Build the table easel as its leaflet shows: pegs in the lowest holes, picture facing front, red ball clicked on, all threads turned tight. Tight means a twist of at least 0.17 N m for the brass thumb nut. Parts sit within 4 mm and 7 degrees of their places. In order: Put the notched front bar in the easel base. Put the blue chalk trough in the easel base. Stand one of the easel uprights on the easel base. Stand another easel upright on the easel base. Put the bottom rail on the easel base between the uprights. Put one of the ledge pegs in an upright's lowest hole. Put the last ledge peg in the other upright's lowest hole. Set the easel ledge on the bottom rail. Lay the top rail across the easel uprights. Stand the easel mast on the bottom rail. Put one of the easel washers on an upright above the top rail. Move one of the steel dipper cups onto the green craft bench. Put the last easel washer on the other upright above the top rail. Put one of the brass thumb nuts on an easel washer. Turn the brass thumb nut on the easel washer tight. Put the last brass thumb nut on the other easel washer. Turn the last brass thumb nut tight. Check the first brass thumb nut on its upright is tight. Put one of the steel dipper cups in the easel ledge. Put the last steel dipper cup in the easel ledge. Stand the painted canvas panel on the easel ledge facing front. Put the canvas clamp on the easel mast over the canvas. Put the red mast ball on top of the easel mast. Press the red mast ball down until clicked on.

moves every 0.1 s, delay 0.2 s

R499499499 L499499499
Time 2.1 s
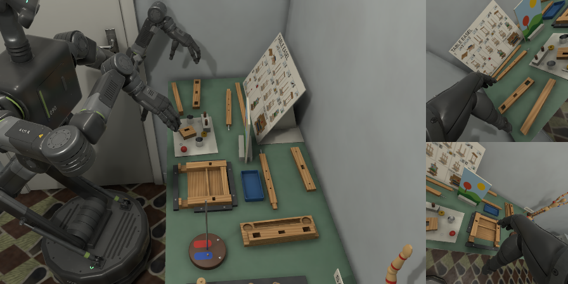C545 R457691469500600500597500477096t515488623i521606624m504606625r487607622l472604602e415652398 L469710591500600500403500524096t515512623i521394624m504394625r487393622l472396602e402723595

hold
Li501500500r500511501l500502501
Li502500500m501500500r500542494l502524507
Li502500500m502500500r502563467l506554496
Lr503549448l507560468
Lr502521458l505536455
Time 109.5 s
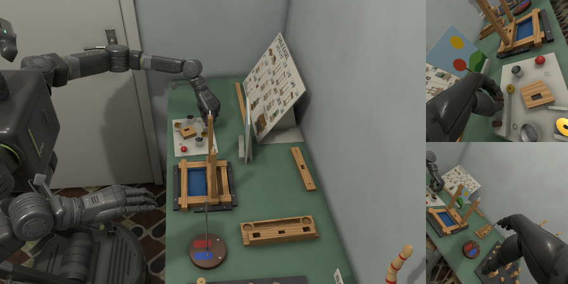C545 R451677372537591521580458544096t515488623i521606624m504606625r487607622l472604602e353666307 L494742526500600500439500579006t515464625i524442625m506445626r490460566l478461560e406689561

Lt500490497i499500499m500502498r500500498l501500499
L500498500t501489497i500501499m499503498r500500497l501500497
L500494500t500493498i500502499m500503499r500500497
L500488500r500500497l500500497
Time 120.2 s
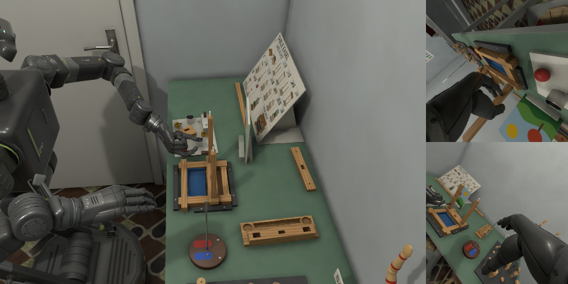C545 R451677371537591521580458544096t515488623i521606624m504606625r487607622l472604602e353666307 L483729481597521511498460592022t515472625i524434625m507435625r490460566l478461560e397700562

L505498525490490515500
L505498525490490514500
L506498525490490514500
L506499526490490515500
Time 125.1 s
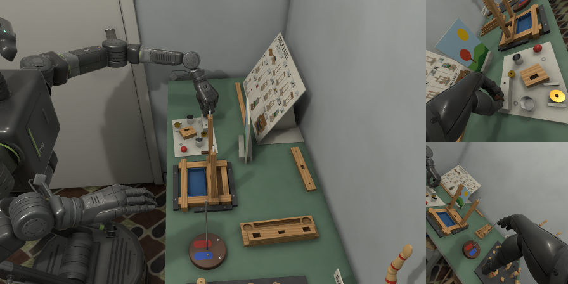C545 R451677372537591521580458544096t515488623i521606624m504606625r487607622l472604602e353665307 L492741539500600501439499579003t514462624i525444626m506445625r490460563l479461557e404685564

L500476500t502493498r500499498l500499498
L500482500
Ll500499498
Lr500499499
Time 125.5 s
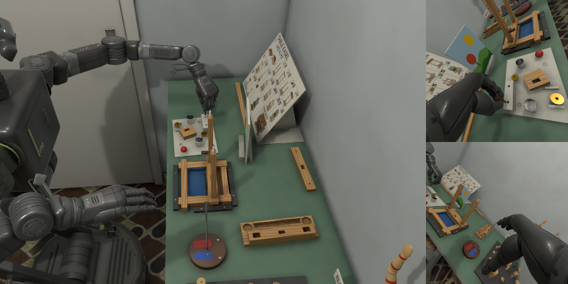C545 R451677372537591521580458544096t515488623i521606624m504606625r487607622l472604602e353665307 L492733539500600501439500579003t514462624i524444626m506445625r490460560l479460555e403682565

hold
hold
L494499487503503495500e491496508
L487498473506506490500
L482497463509508486500
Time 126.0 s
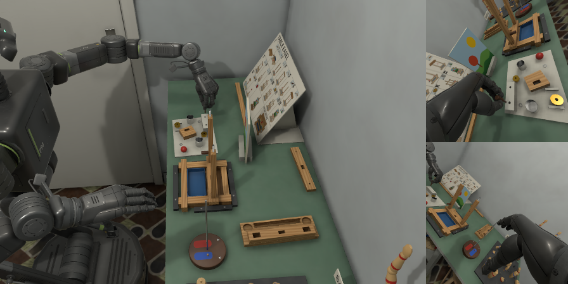C545 R451677372537591521580458544096t515488623i521606624m504606625r487607622l472604602e353665307 L492731539500600501439499579003t514462624i524444626m506445625r490459558l478459553e403681565

L480497459510509485500
L480498457510509485500
L481498458510509485500
L482499457510509485500
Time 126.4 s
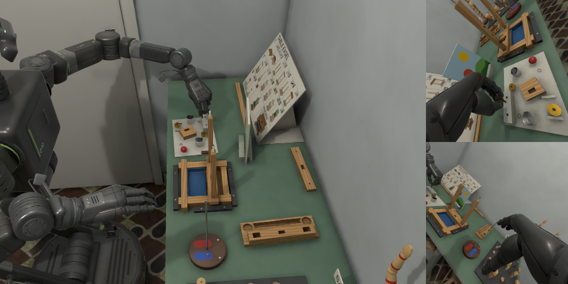C545 R451677372537591521580458544096t515488623i521606624m504606625r487607622l472604602e353666307 L487731527516598511447499585003t514462624i524444626m506445625r490459558l478459553e396680570

L483500456509509485500
L485501454509510485500
L487503453510510485500
L490505451511510485500i498507497r500499499e518512486
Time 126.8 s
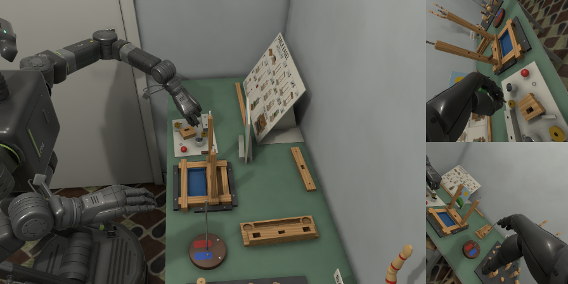C545 R451677372537591521580458544096t515488623i521606624m504606625r487607622l472604602e353666307 L481730510538590521457497590003t514462624i524444626m506445625r490459558l478459553e394681571

L493507450510509485500
L496509448510510485500
L498511448511510485500
L499510449511510485500
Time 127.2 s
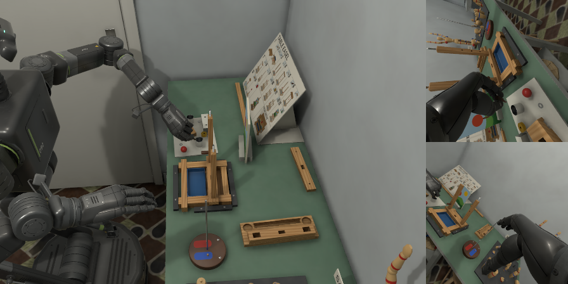C545 R451677372537591521580458544096t515488623i521606624m504606625r487607622l472604602e353666307 L477731491558577526468492594003t514462624i524444626m506445625r490458558l478459553e400686566

L500508452510510485500t503492498
L501505456511510486500i498507498
L502504460511511486500l500499499e520512470
L502502463511511486500i498508497
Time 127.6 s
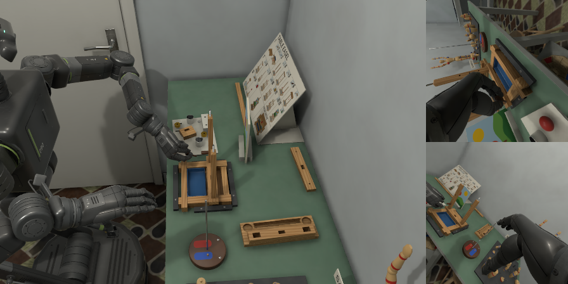C545 R451677371537591521580458544096t515488623i521606624m504606625r487607622l472604602e353666307 L477735471575560527479484596003t514462624i524444626m506445625r490458558l478459553e410696554

L502501466510511486500t502491497m500502499r500499499
L503499468510511486500
L503498469510511486500
L503497470510511486500r499500499
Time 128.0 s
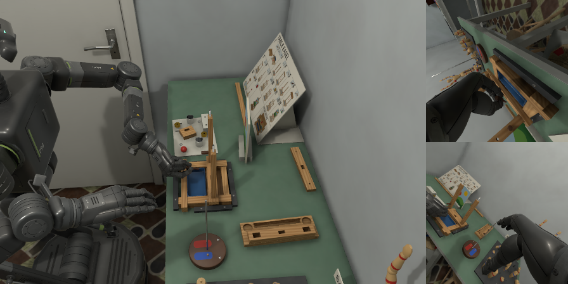C545 R451677371537591521580458544096t515488623i521606624m504606625r487607622l472604602e353666307 L478735455588541523488472595003t514462625i524444626m506445625r490457557l478458552e417700542

L503497471510512486500
L504498471510512486500
L507497473510511487500e512496479
L513498479508508490500e511493482
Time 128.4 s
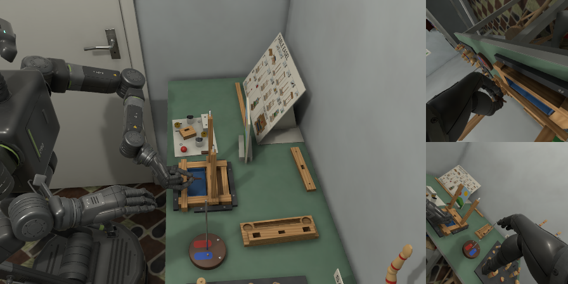C545 R451677371537591521580458544096t515488623i521606624m504606625r487607622l472604602e353666307 L480734443597521513496461592002t514462624i524444626m506445625r490457556l478458552e421702534

L519497487506506493500
L515499494
hold
hold
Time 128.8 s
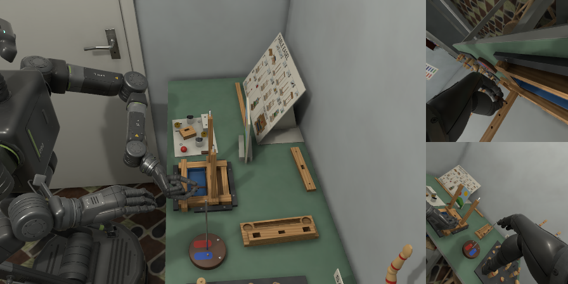C545 R451677371537591521580458544096t515488623i521606624m504606625r487607622l472604602e353666307 L485733433600506503500450587002t514462624i524444626m506445625r489457556l478458552e425700527

hold
hold
hold
hold
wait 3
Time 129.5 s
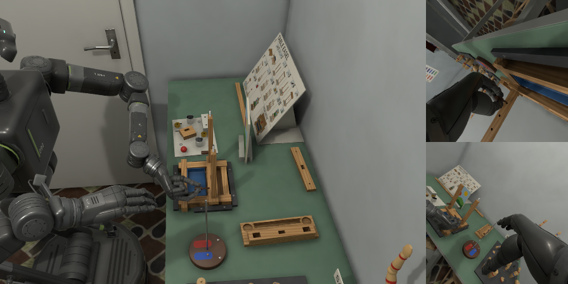C545 R451677371537591521580458544096t515488623i521606624m504606625r487607622l472604602e353666307 L487733433600505502501450586002t514462624i524444626m506445625r489457556l478458552e425700526

L502499502499500498500
L504499502499499498500
L504499502
L504498501500500499500
L504499501
L503499501
